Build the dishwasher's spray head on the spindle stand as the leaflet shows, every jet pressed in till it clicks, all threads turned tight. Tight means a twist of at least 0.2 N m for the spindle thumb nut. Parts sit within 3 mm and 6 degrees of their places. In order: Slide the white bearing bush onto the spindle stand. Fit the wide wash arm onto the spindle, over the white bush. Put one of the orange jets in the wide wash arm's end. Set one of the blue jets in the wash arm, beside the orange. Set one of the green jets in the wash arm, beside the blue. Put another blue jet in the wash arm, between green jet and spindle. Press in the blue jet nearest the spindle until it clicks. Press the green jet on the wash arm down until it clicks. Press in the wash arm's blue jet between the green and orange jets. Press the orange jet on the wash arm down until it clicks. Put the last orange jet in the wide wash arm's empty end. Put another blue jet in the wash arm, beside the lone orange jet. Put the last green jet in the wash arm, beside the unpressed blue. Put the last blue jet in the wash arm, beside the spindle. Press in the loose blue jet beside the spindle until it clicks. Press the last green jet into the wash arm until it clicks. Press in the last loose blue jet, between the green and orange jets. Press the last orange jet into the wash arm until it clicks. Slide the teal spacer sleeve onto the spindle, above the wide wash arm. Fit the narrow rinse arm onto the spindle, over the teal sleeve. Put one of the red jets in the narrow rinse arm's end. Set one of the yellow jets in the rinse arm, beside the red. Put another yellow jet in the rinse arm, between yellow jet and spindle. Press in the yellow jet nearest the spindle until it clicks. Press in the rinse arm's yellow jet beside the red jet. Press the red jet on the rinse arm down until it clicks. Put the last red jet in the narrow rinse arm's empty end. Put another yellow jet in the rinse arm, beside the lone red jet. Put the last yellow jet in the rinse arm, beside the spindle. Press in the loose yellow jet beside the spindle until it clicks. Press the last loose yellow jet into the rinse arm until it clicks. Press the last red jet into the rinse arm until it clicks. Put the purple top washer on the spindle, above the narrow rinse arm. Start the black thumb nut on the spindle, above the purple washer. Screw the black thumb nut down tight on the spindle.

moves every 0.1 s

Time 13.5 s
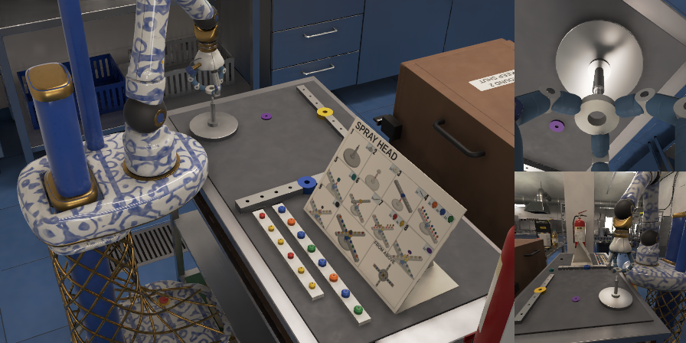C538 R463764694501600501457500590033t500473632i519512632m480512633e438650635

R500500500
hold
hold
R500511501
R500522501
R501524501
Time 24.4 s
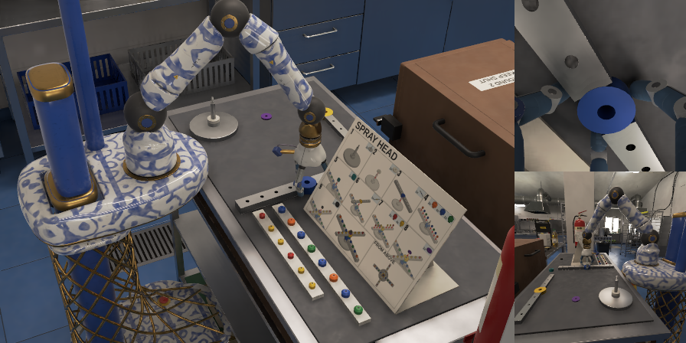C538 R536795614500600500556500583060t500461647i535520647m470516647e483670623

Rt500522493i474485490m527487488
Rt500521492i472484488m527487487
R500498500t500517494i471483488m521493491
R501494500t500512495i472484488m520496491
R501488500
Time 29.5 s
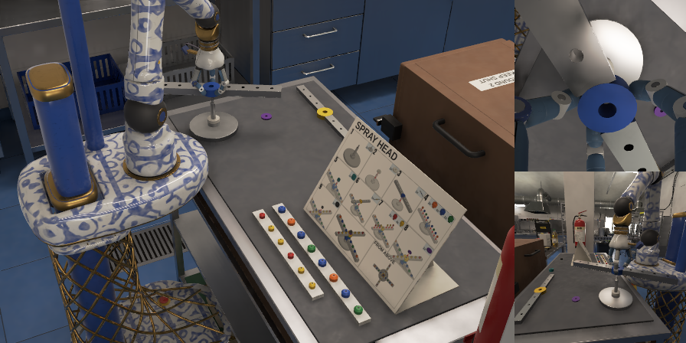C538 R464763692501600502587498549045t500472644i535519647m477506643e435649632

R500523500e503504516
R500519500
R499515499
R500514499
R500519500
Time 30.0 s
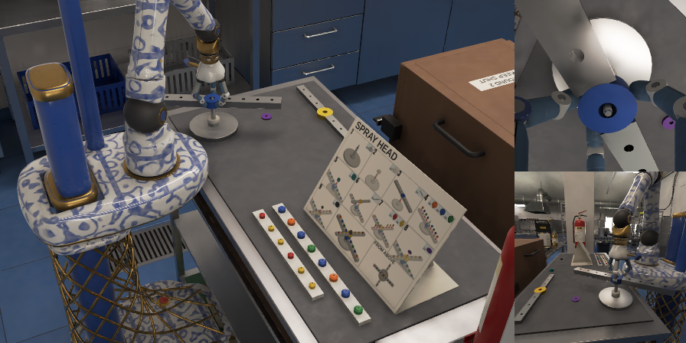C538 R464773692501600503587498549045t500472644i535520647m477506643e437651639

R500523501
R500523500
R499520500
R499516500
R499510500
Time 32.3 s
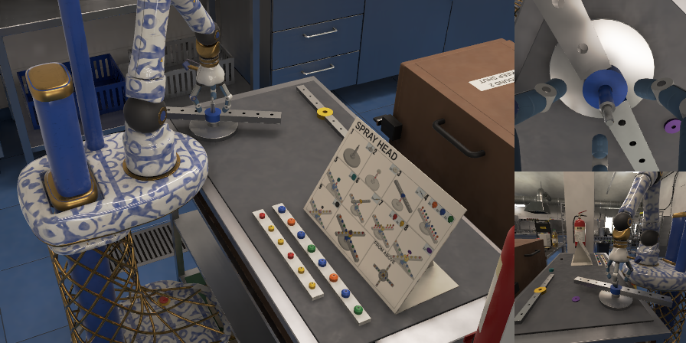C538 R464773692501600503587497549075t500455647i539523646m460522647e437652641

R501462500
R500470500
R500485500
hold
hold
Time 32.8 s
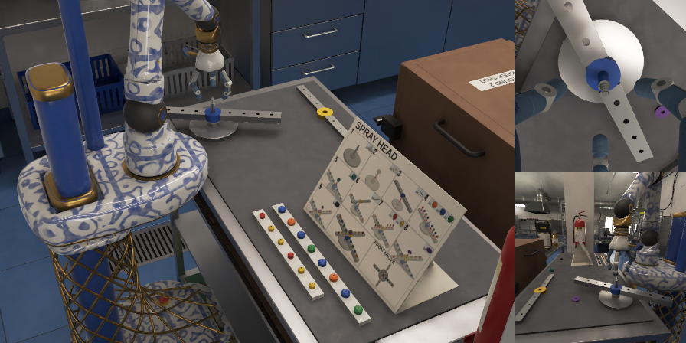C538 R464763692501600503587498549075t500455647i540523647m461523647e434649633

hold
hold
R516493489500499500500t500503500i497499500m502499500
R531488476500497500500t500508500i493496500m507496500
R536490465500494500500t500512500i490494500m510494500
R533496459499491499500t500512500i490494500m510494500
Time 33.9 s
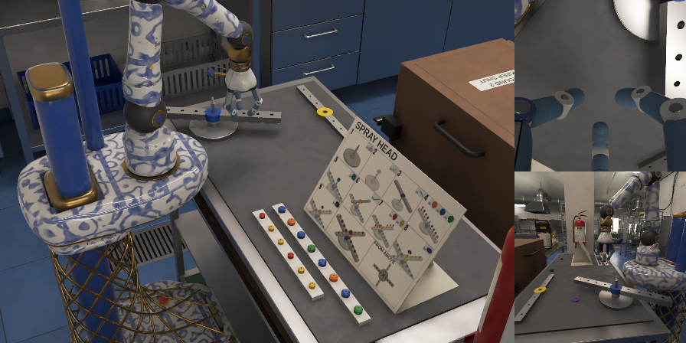C538 R489762658500600503570498571035t500474646i522513645m478513645e436648621

R522509451499486499500t500508497i489494496m511494496
R521511450499485499500t500501500i499500500m500500501
R520512450498485499500t500503499i497498499m503498499
R520512450498486499500t500508498i491494496m509494496
R520512451498486500500t500499501i500500501m501499500
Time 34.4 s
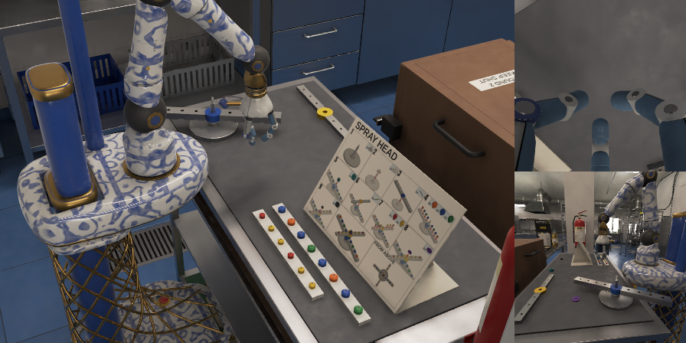C538 R500767631500600502549498587022t500480644i516509644m484509644e441648620

R519513451498486500500t500496502i505503502m495503502
R519513450499486499500i508505504
R519514450499486499500m495503502
R520514450498487499500i502501501
R520514450498488500500
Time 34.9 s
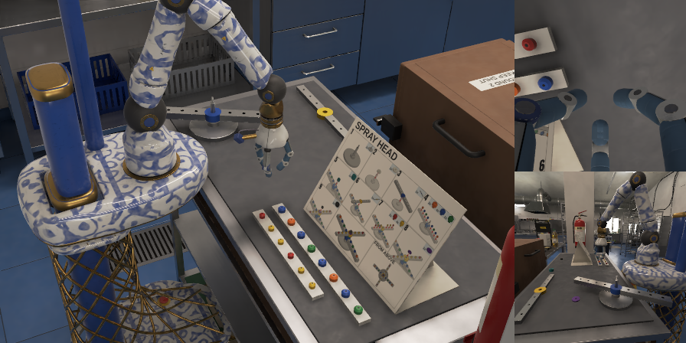C538 R510775605500600502525499597031t500476646i520512647m479512646e456652618

R519514450499489500500
R519514451499491499500
R520514453499492499500e530517485
R518513459499495499500
R515511467499497499500
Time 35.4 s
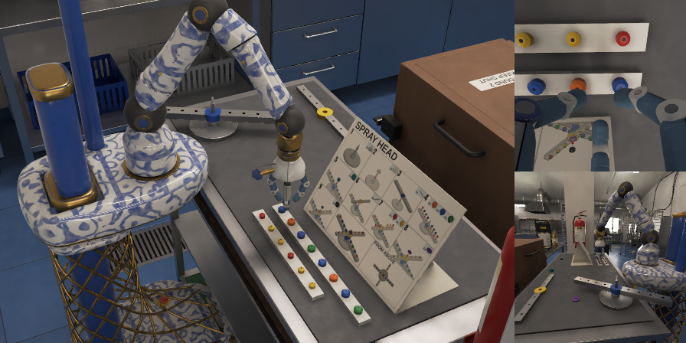C538 R520782580499600501509499600032t500476646i521512647m479512646e472661610

R509506480
hold
hold
R500499500499500500500
hold
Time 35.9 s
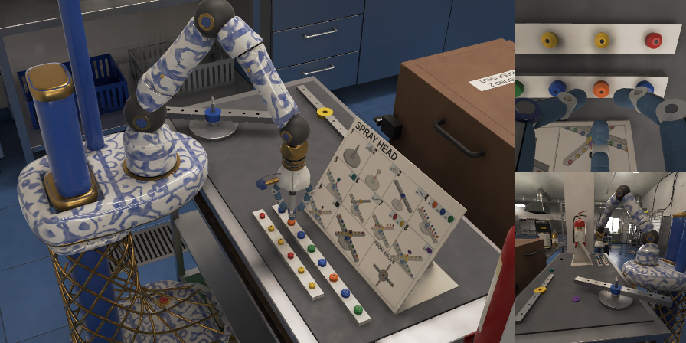C538 R522784575500600500508500600032t500476646i521512647m479512646e475663608

R500500500
hold
hold
R499509501
R498517502
R499517502
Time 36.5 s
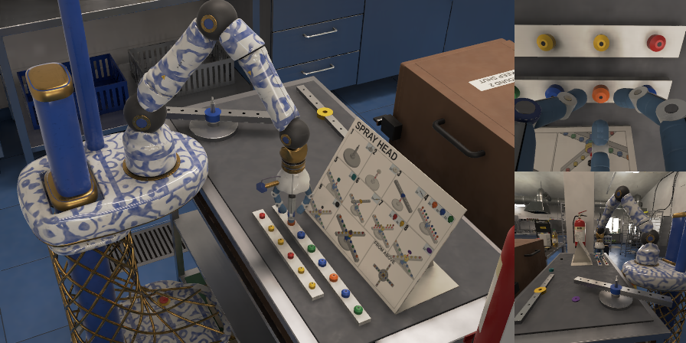C538 R522787575500600500508500600032t500476646i521512647m479512646e477664607

R499513501
R499511500
R500510500
hold
hold
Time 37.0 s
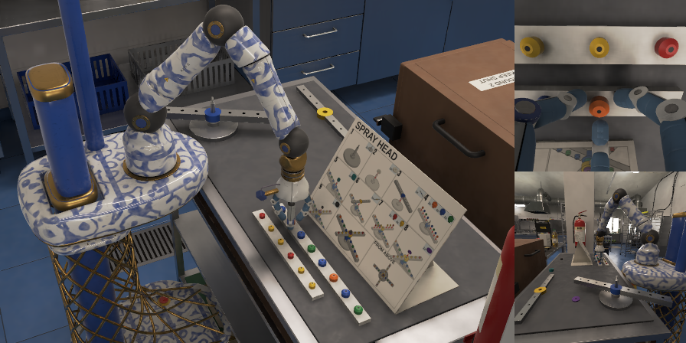C538 R522793575500600500508500600032t500476646i521512647m479512646e480667606

R500500500
hold
Rt500503500i497499500m502499500
Rt500505500i495498500m504498500
Ri495497500
Rt500505500i496497500m504498500
Rt500505500i496497500m504497500
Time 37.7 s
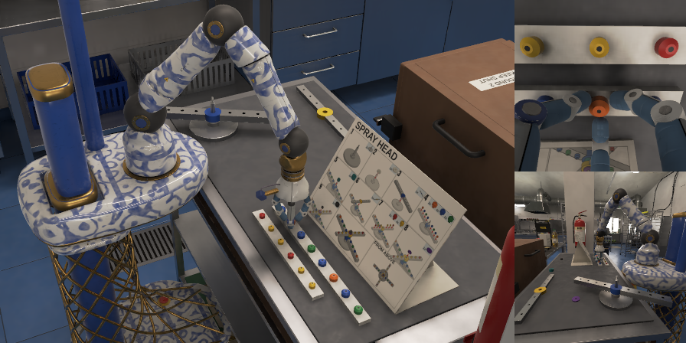C538 R522793575500600500508500600022t500482647i516509647m483510647e480667606

Rt500505500i495497500m504497500
Rt500499500m500499500
Rt500503498i497498498m504498498
Rt500506497i493496496m508496496
Rt500508496i492496495m510495495
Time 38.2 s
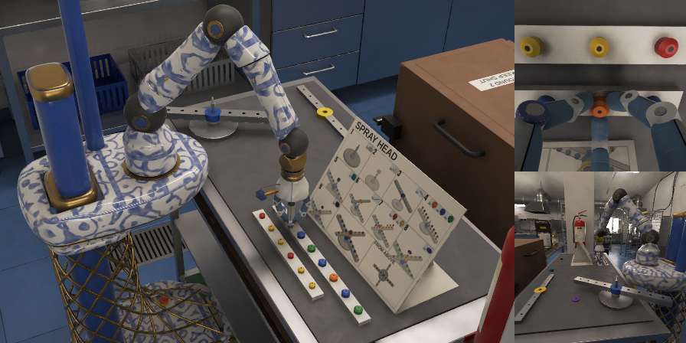C538 R522793575500600500508500600017t500484646i513508647m485509647e480667606

Rt500507497m509495496
R500496500
R500491500
R500485500
R500481500
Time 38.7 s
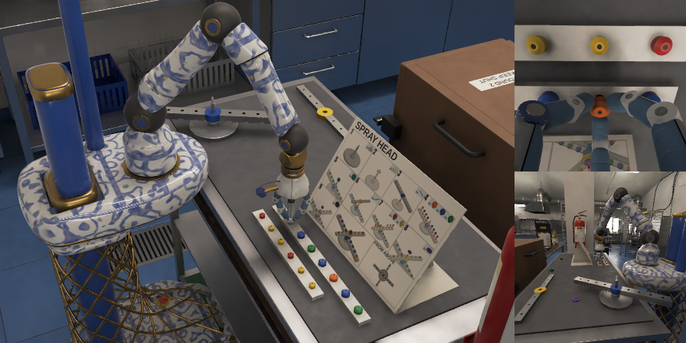C538 R522789575500600500508500600016t500484646i513508646m485509647e478665607

R500477500
R499478500
R499486500
R500495500
hold
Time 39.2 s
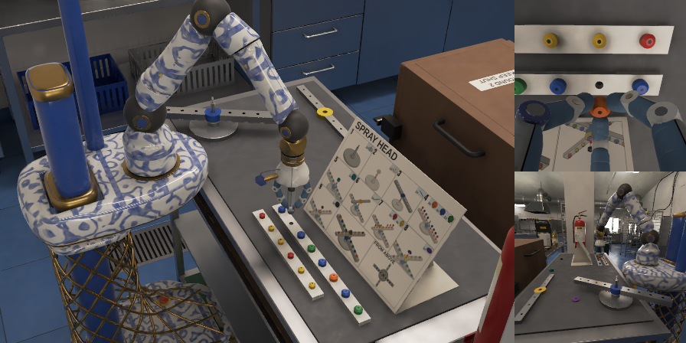C538 R522781575500600500508500600016t500484646i513508646m485509647e473661608

hold
hold
hold
R494497520
R488494540
R484492550i493495497
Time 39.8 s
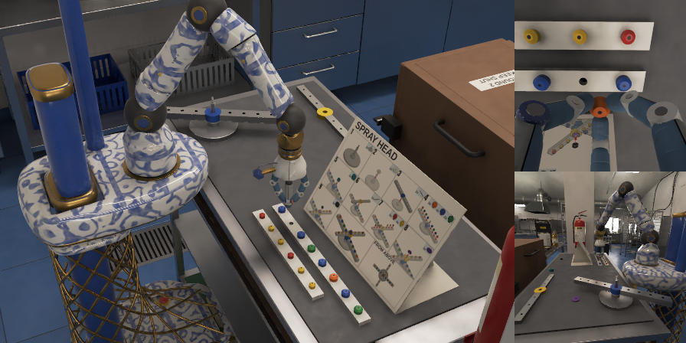C538 R519780584500600500508500600016t500484646i513508646m485509647e469659612

R484492550
R483491550
R482490551e474489517
R482490550
R482490550
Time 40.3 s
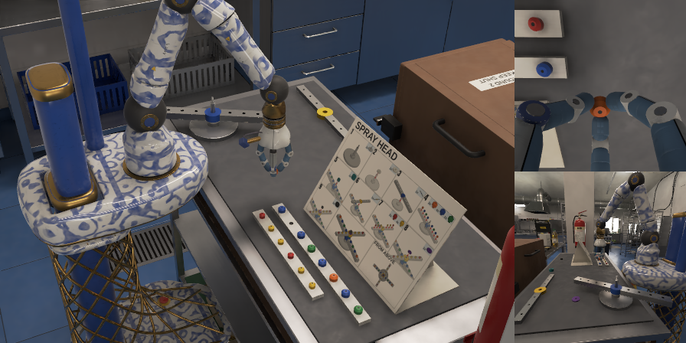C538 R510775611501600499508501600016t500484646i513507647m485509647e455652621

R480489550501499501500
R480488549
R479488549501498500500
R477489548501497500500
R475488547501496501500
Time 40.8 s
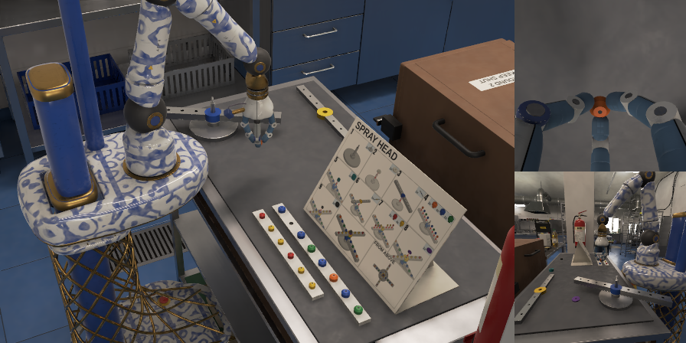C538 R499769637501600500505500600016t500484646i514507647m485509647e442649622

R474488546501495501500t500506498i492495496m508494496
R472489546501493501500
R470490544501491501500
R468490543501489500500
R465492540501487500500
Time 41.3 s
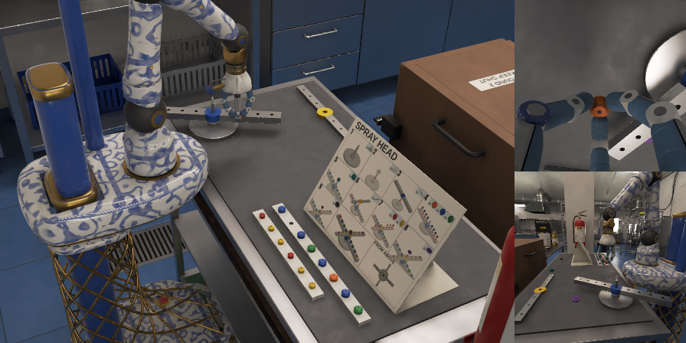C538 R483763661501600500491500600016t500484647i513507647m485508646e435648621

R463494537502484501500
R462495534502482501500
R463497530501481501500
R463500527501480500500
R464502523501480500500
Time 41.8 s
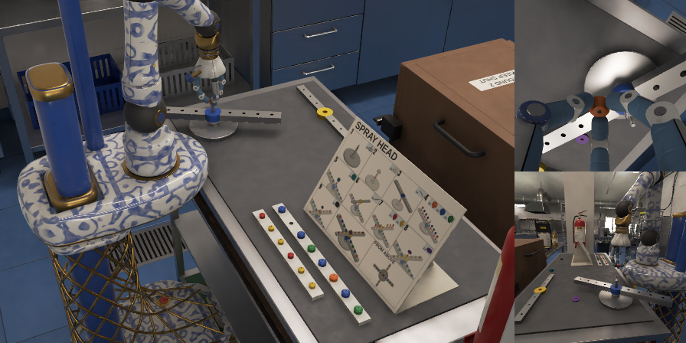C538 R463761678501600501459500591016t500484647i513507647m485508646e431647622

R463504521501481501500
R462505520501481501500
R460507519501481500500
R456509519501482500500
R453512519501483500500
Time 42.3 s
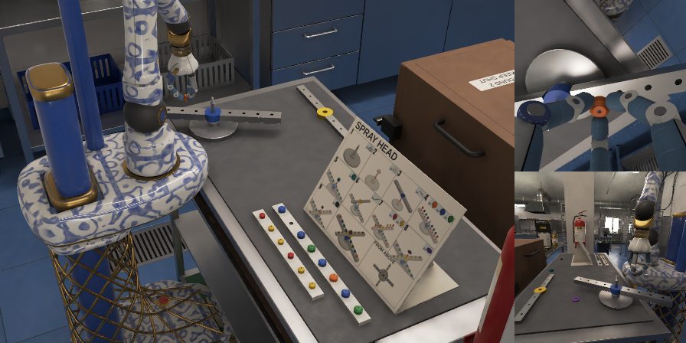C538 R442765689501600502430499572016t500484647i513507647m485508646e430648627

R452513518501485500500
R453514516501488501500
R458514514500493501500
R465513512500496501500
R479508506
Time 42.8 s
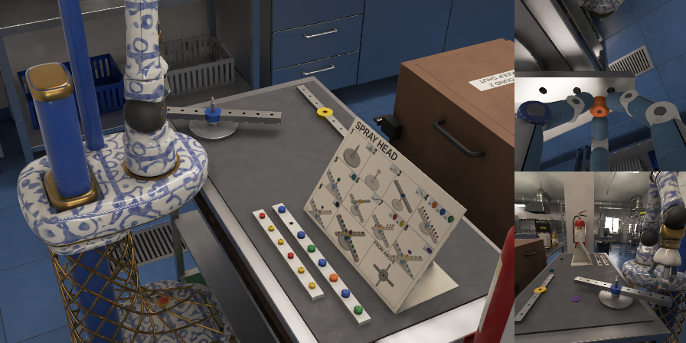C538 R418772697501600502418500557016t500484647i513507647m485508646e428651639

hold
hold
hold
hold
hold
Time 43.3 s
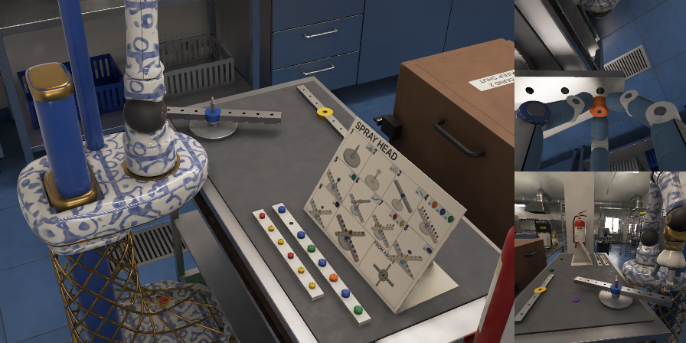C538 R417773698501600503418499557016t500484647i513507647m485508646e428651640

R500504500e496501503
R500509501
R499510500
R500508500
R500506500
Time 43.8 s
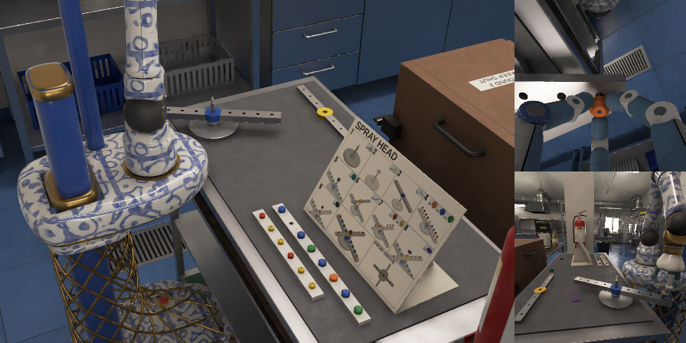C538 R417776698501600503418499557016t500484647i513507647m485508646e427652643

R500506500
R500506500
R501506500
hold
R500501500
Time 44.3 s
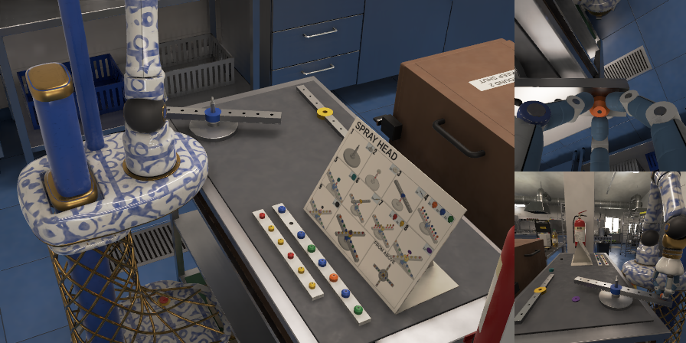C538 R417779698501600503418499557016t500484647i513507647m485508646e427653645

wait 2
Rt500505498i495497497m506496497
Rt500502499i498499499m502499499
Rt500499500i501500500m499500500
Ri501501500m499501500
Rt500498500i502501500m498501500
Rt500498500i502501500m498501500
